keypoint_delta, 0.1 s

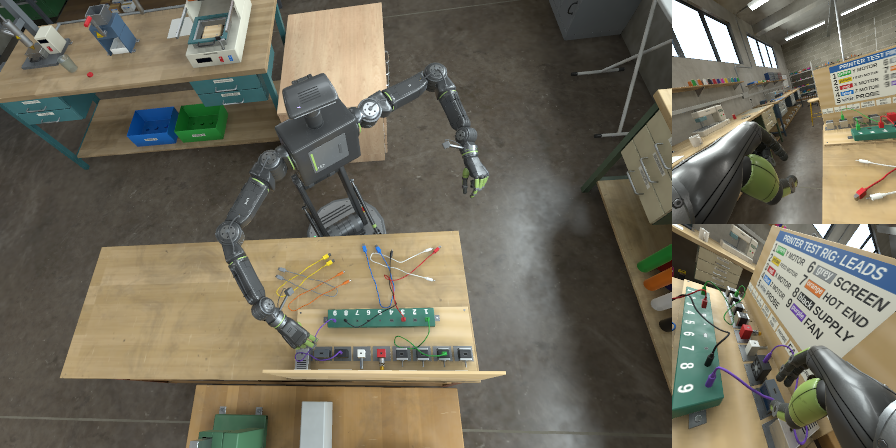R -298 1359 208, 27 96 -8, 70 -26 -67, 26, tips 15 27 124, 23 67 125, 6 68 125, -10 40 66, -21 39 59. L 332 1265 721, -18 79 -59, -43 48 77, 13, tips 15 -27 124, 15 -66 125, 7 -43 74, -10 -40 66, -22 -39 59. Base. Camera 1492, -13 89 44, 99 15 0

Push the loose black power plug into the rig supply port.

R509530497490501500498500495t500499500i500500500m500500500r500500500l501500500 L500499500502499497498503504t500500500i500500500m500500500r500500499l500500500
